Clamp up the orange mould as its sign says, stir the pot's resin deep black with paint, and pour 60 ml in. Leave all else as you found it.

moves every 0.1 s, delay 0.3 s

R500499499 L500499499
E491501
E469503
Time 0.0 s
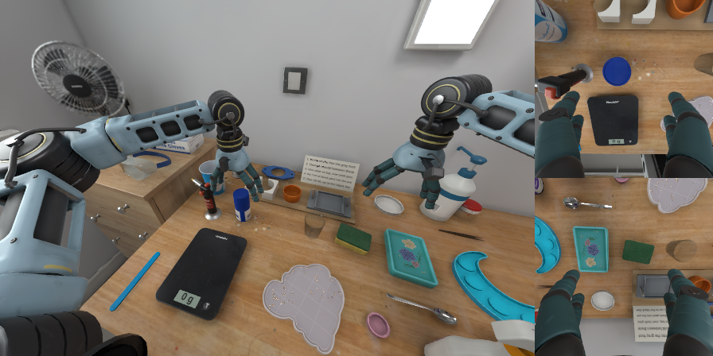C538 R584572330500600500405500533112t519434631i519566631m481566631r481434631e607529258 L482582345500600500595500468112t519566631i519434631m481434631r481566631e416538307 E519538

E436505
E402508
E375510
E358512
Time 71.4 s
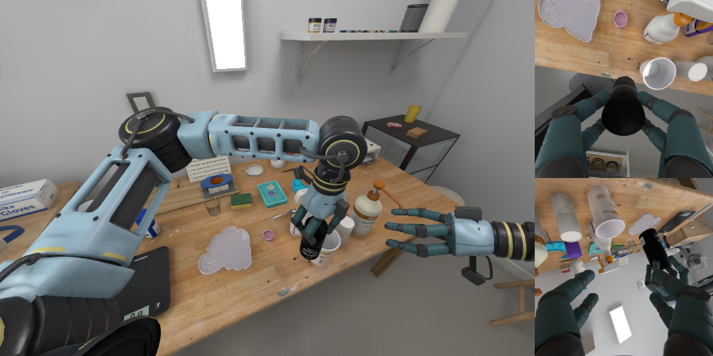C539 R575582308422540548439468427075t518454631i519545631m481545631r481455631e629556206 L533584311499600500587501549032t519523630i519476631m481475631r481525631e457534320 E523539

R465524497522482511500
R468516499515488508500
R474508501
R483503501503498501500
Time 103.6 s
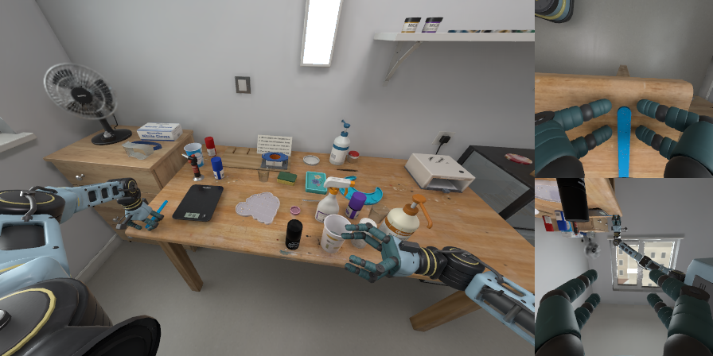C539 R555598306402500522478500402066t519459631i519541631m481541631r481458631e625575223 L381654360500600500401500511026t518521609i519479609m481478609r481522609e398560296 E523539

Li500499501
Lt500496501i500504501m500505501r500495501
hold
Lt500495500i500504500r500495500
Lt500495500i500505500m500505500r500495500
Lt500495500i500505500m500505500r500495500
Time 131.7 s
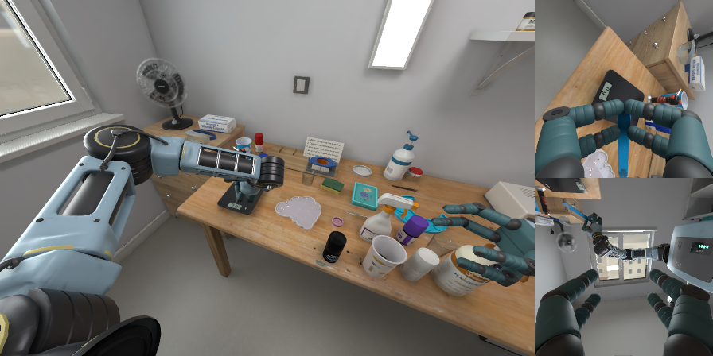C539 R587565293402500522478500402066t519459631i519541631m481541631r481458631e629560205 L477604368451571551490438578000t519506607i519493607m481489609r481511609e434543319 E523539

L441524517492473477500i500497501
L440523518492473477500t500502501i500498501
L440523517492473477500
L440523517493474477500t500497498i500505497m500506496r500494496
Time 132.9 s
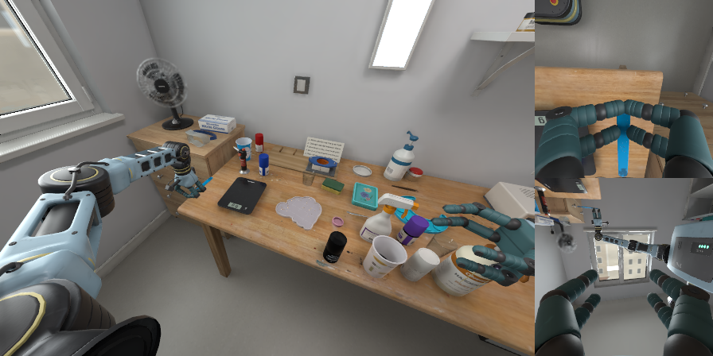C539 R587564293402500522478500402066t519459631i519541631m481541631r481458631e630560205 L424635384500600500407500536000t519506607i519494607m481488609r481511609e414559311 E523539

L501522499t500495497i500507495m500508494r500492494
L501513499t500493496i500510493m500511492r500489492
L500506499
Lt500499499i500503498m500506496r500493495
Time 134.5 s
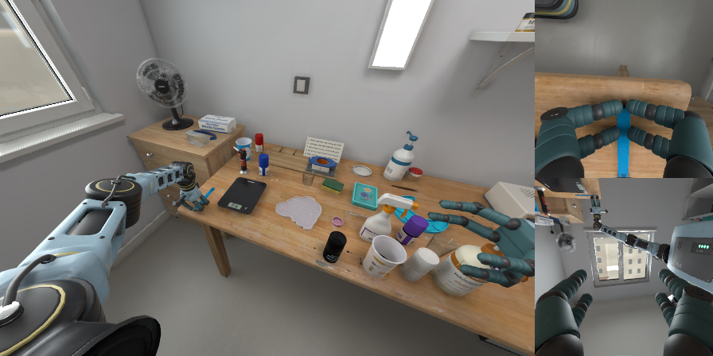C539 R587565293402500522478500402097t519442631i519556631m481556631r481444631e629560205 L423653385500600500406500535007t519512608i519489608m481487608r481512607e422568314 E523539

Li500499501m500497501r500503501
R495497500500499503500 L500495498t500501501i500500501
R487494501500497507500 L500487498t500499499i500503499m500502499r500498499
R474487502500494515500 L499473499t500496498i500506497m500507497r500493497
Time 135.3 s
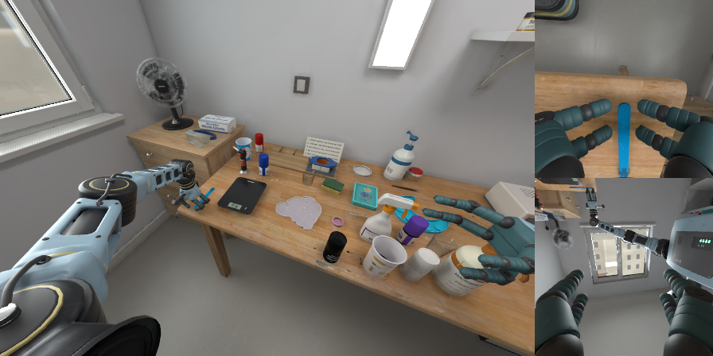C539 R583562293402493519481498402104t519440631i519560631m481560631r481440631e629561206 L423650384500600500406500535025t519521608i519480608m481480608r481521608e420566313 E523539

R464467503495492540500 L500487499
R472469504493494541500e489527522 L500495499
R480471504492495541500
R488475505490497541500
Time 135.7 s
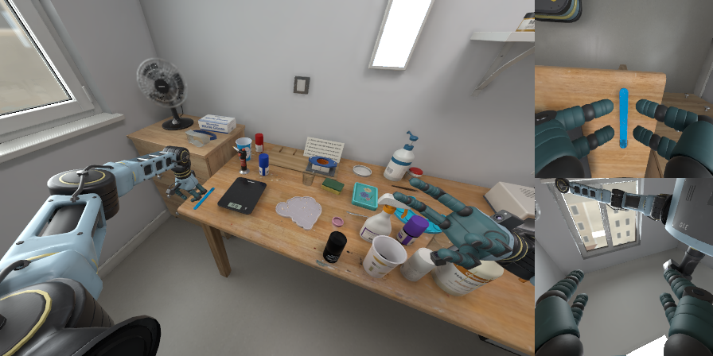C539 R568551295411455507496493400104t519440631i519560631m481560631r481440631e628568215 L423636384500600500406500535024t519521609i519481609m481480609r481519608e414560311 E523539

R494480506489498540500
R500486507487498540500
R505492509486499539500
R509499510485499539500
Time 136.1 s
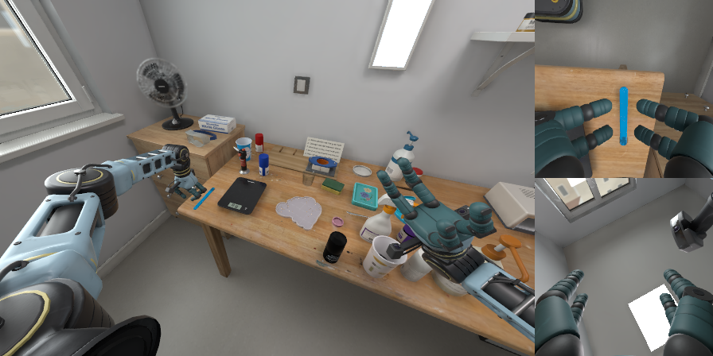C539 R560540296441420508508485402104t519440631i519560631m481560631r481440631e624578222 L423635384500600500406500535025t519521609i519480609m481479609r481520609e414559311 E523539

R512505510484500538500e473534506
R515512510483500538500e472533504
R516519510482500538500e470532501
R517527510482500538500e468532499
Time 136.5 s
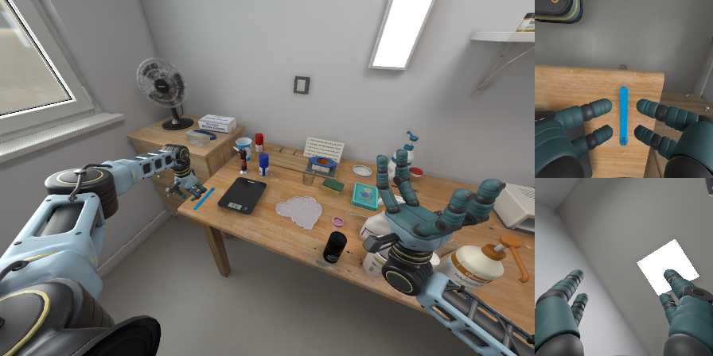C539 R562536300483404521519475405104t519440631i519560631m481560631r481440631e616590226 L423635384500600500406500535025t519521609i519480609m481479609r481520609e415559311 E523539

R517534509481500537500e467530496
R517541508481499537500e467528493
R516547505481499537500e468526491
R514553503482499537500e468523489
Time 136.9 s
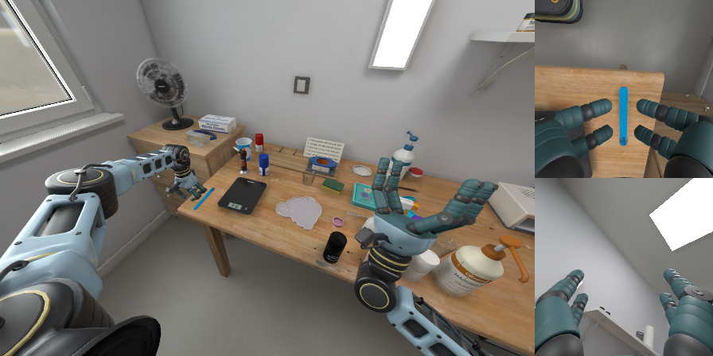C539 R568542305525412541533468411104t519440631i519560631m481560631r481440631e606602227 L423636384500600500406500535025t519521609i519479609m481479609r481520609e415560311 E523539

R511557501482499536500
R509559499483499535500
R506560496484499534500
R504560493485500533500e476513482
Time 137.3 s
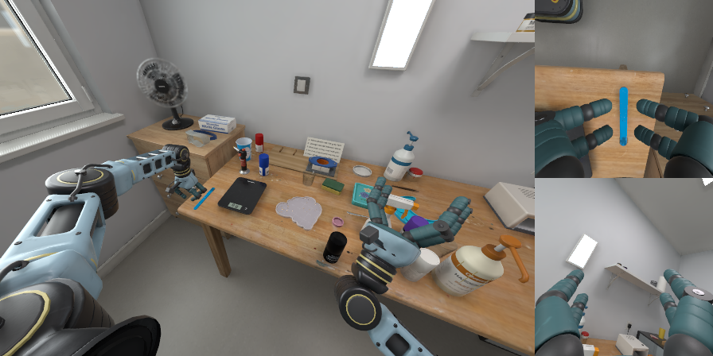C539 R575559308557443559549466419104t519440631i519560631m481560631r481440631e595611223 L423636384500600500406500535025t519521609i519479609m481479609r481520609e415559311 E523539

R501560490486500532500e478511482
R499560488487500531500e480509480
R497560487488501530500e481507478
R496559485490501530500e483505477
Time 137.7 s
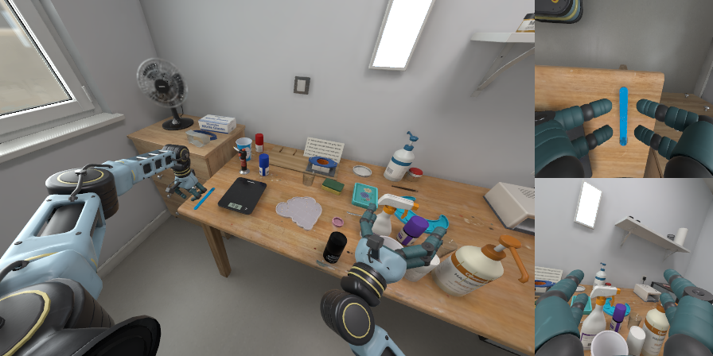C539 R577581308572482567562474426104t519440631i519560631m481560631r481440631e586616217 L423636384500600500406500535025t519521609i519479609m481479609r481520609e415560311 E523539

R494559482491502530500e485504475
R497552486492502526500
R502541493494501519500
R507527501496501511500
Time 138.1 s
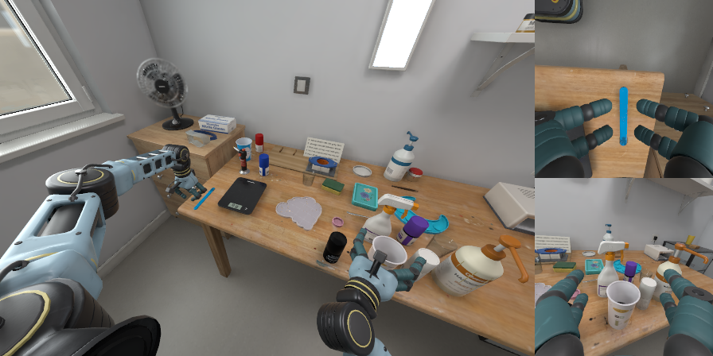C539 R577603304572518567569487429104t519440631i519560631m481560631r481440631e580619209 L423636384500600500406500535025t519521609i519479609m481479609r481520609e415560311 E523539

R508515504
R506507504499500502500
hold
hold
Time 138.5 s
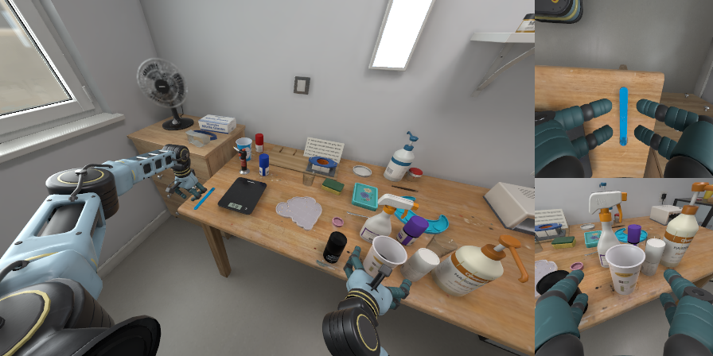C539 R576619301566541563570499428104t519440631i519560631m481560631r481440631e577620203 L424636384500600500406500535025t519521609i519479609m481479609r481520609e415560311 E523539

hold
hold
hold
R501499498 L502499498
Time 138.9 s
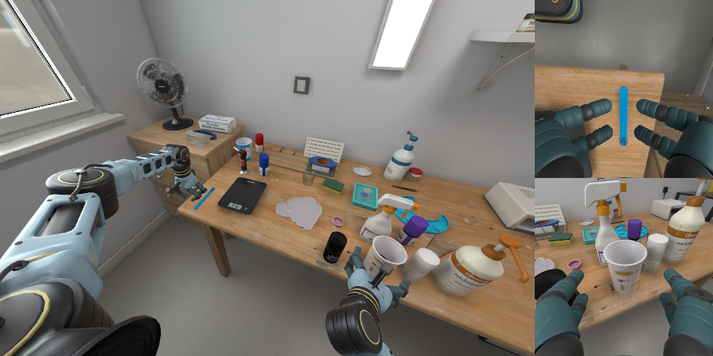C539 R578621302565542563570500428104t519440631i519560631m481560631r481440631e578619203 L423636384500600500406500535025t519521609i519479609m481479609r481520609e415560311 E523539

R502499498 L503498498
hold
hold
hold
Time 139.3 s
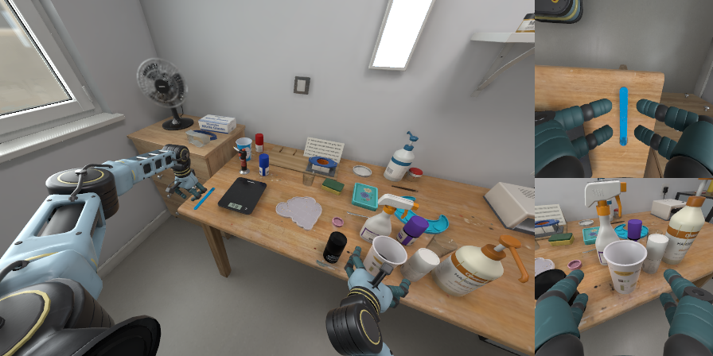C539 R578620302565542563570500428104t519440631i519560631m481560631r481440631e578619203 L424636384500600500406500535025t519521609i519479609m481479609r481520609e415560311 E523539

R505502502
R510506506
R518510513
R525514520
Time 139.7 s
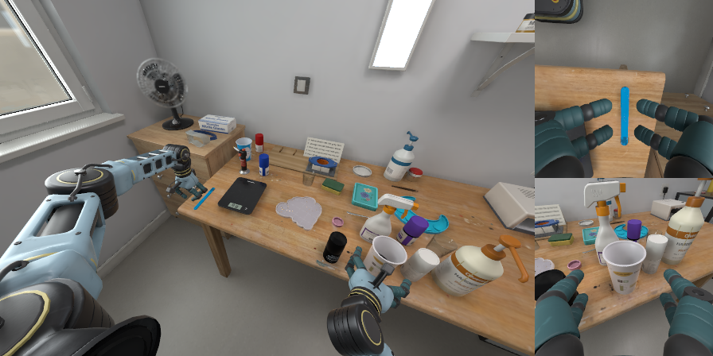C539 R578620302565542563570500428104t519440631i519560631m481560631r481440631e578619203 L424635384500600500406500535025t519521609i519479609m481479609r481520609e415559311 E523539

R528517524
R529518525
R526516522
R522513519e509497512
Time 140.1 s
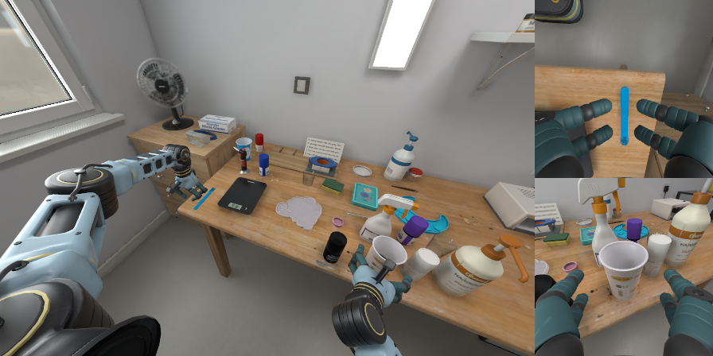C539 R583623306565542563570500428104t519440631i519560631m481560631r481440631e580619205 L424635384500600500406500535025t519521609i519479609m481479609r481520609e415559311 E523539

R515509513
R510505508
R505503503
hold
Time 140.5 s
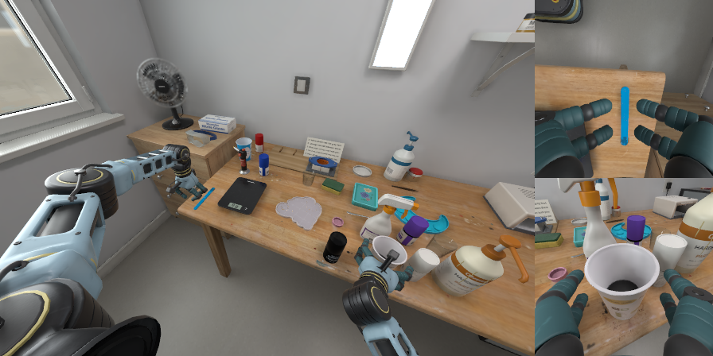C539 R592629315565542563569500428104t519440631i519560631m481560631r481440631e582618209 L424635384500600500406500535025t519521609i519479609m481479609r481520609e415559311 E523539

hold
hold
Rt500505500i500495500m500494500r500505500
hold
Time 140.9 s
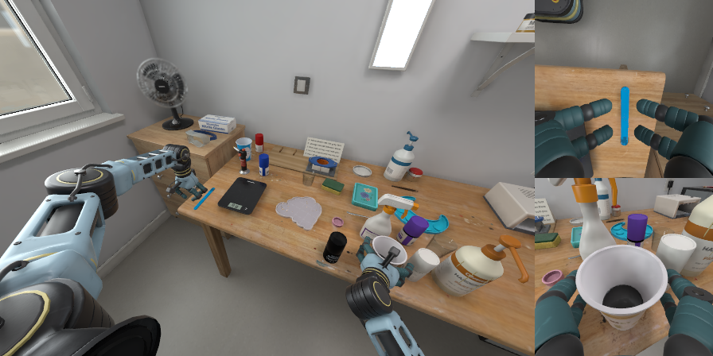C539 R595631317565542563570500428104t519440631i519560631m481560631r481440631e583618210 L424636384500600500406500535025t519521609i519479609m481479609r481520609e415559311 E523539

Rt500505500i500495500r500505500
Rt500505500i500495500m500495500r500505500
Rt500505500i500495500m500495500r500505500
Rt500505500i500495500m500495500r500505500
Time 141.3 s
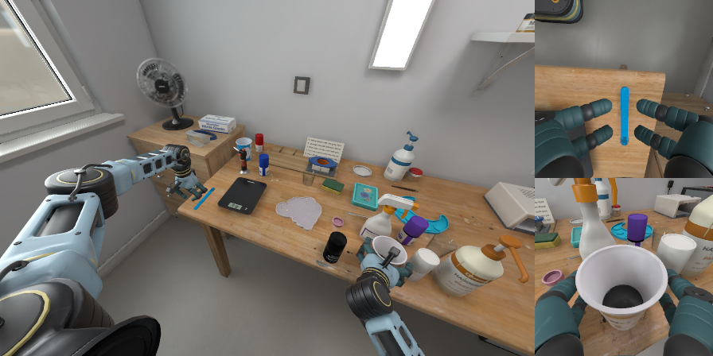C539 R595631317565542563570500428097t519444631i519557631m481556631r481443631e583618210 L424636384500600500406500535025t519521609i519479609m481479609r481520609e415559311 E523539

Rt500505500i500495500m500495500r500505500
Rt500505500i500495500m500495500r500505500
Rt500505500i500495500m500495500r500505500
Rt499500500i500495500m500495500r500505500
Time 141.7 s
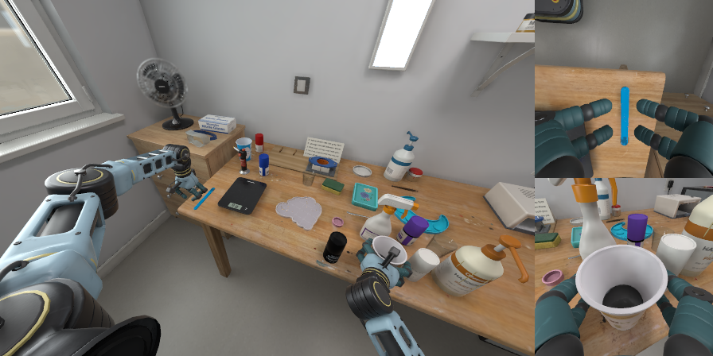C539 R595631317565542563570500428086t519449631i519552631m481551631r481449631e583618210 L424636384500600500406500535025t519521609i519479609m481479609r481520609e415559311 E523539

Rt500499500i500495500m500495500r500505500
Ri500499500m500495500r500505500
Rm500495500r500501500
Rt500503500i500495500r500505500
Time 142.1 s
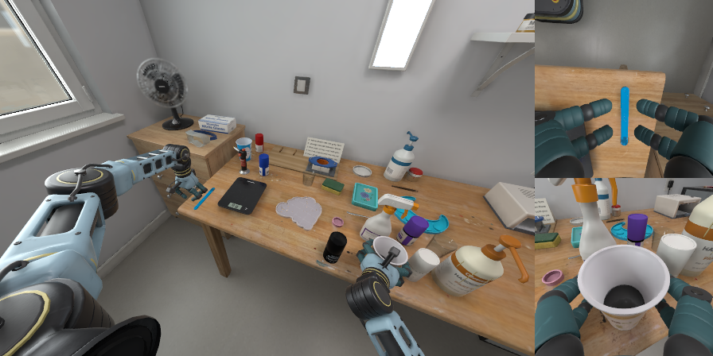C539 R595631317565542563570500428077t519454631i519547631m481545631r481454631e583618210 L424636384500600500406500535025t519521609i519479609m481479609r481520609e415559311 E523539

Rt500509500i500486500m500488500r500513500
Rt500514500i500479499m500480499r500521499
R500497499501499499500t500514500i500478498m500478498r500523498 L503498497500501500500
R499493498502497498500 L506496495
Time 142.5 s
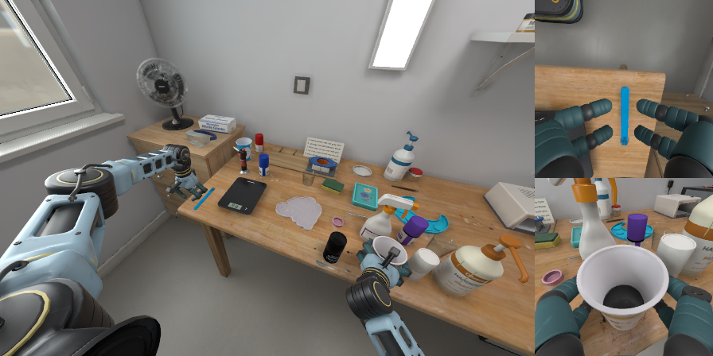C539 R595631317565542563570500428077t519453631i519545631m481543631r481455631e583618210 L424636384500600500406500535025t519521609i519479609m481479609r481520609e415559311 E523539

R498487496505493496500 L513493491500503500500
R497480495507488495500m500480497 L521489486500504500500
R496476494508485494500 L527487483500505500500
R496476494509482494500 L530485481500506500500
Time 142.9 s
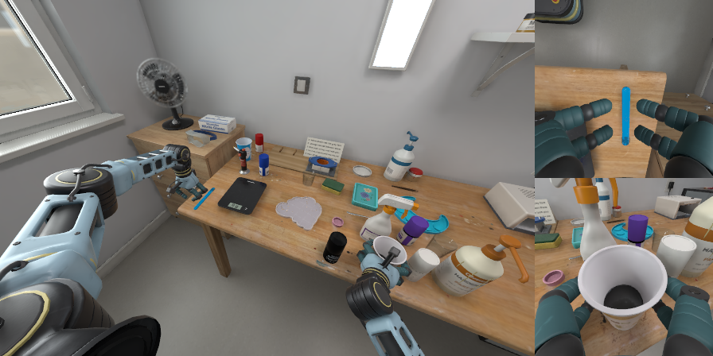C539 R594630317565541564570500429070t519456631i519542631m481540631r481458631e584618210 L425635384500600500407500536025t519521609i519479609m481479609r481520609e414559310 E523539

R496479494509481494500 L531485481500506500500e492491494
R497482495508480495500 L531486481500506500500e494491495
R497484496508480496500 L531486481500506500500
R497485497507480497500 L531485481500506499500
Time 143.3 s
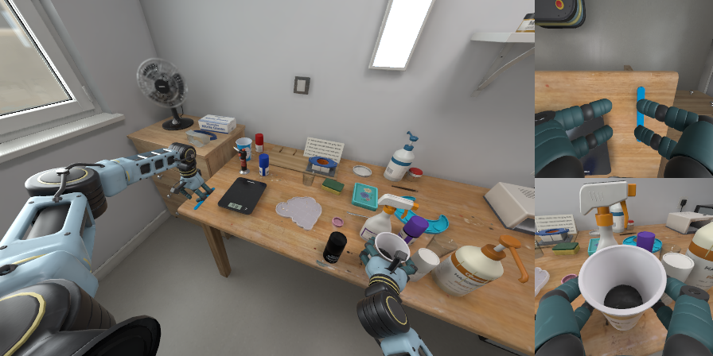C539 R593623316556531577581500441069t519456631i519541631m481539631r481458631e591615203 L433631379500600500409500541025t519521609i519479609m481479609r481520609e411557308 E523539

R497487497507480497500 L531485481500506499500
R497488498506480498500 L531485481499506499500
R498488498505479498500 L531485481499506500500
R498488499505479499500 L531486482500506500500
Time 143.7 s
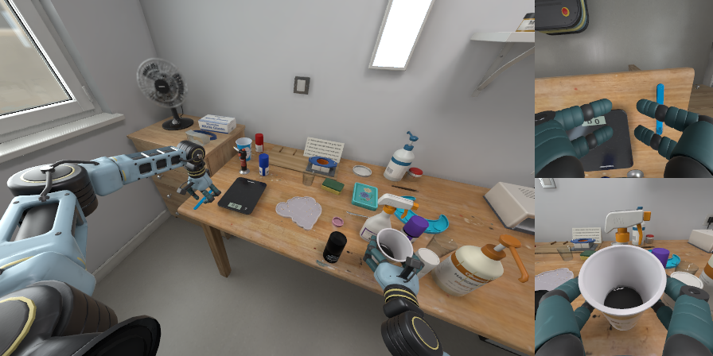C539 R591617315537521591593501462069t519456631i519541631m481539631r481458631e601607195 L443627373499600500412499547025t519521609i519479609m481479609r481520609e408554307 E523539

R497488500504479499500 L531486481500506500500
R497488500504479500500 L531486481500506500500
R497487501503479500500 L531485481499506499500
R496487502502478500500 L530485482499506499500
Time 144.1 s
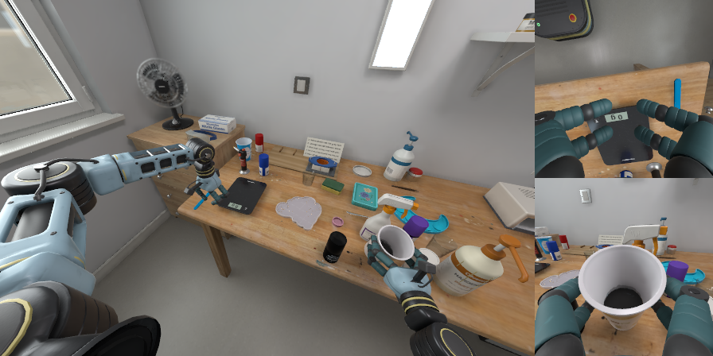C539 R590613315514514598599500486069t519456631i519541631m481539631r481458631e610598190 L454622367500600500415500553025t519521609i519479609m481479609r481520609e408553307 E523539

R495485503501478500500 L530486482500506499500
R495483504501479500500 L531486481500506500500
R495481505500479500500 L531486481500506500500e512492508
R494479506499479499500 L531486481500506500500
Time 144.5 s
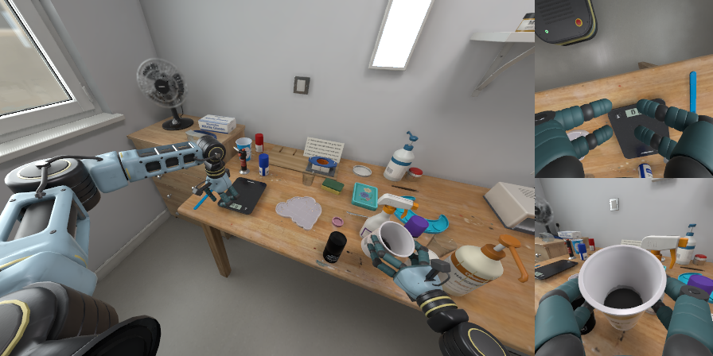C539 R588608316488510599599501512069t519456631i519541631m481539631r481458631e615591189 L465617361500600500420500559025t519521609i519479609m481479609r481520609e410552308 E523539

R494476507497479498500e516480521 L530486482500506500500
R493473508496479498500e515480524 L530486481499506500500
R492468510495480497500 L530486481499506500500
R491462512493480495500 L530486481499506499500
